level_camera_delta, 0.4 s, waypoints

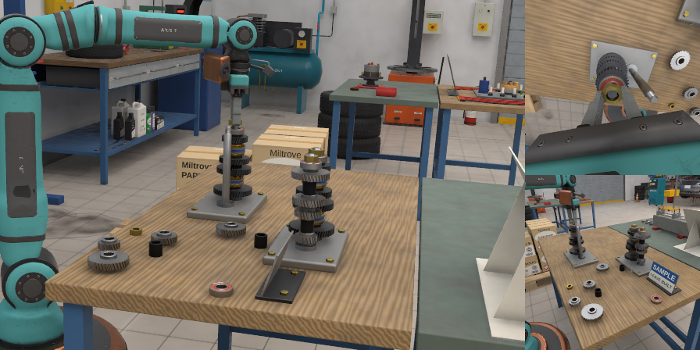R -59 295 1910, 0 100 -1, 17 -1 -99, 31. Base. Camera 536, 1 23 97, 100 -5 0

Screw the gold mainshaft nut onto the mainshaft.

R500505500500508500488 B500500500
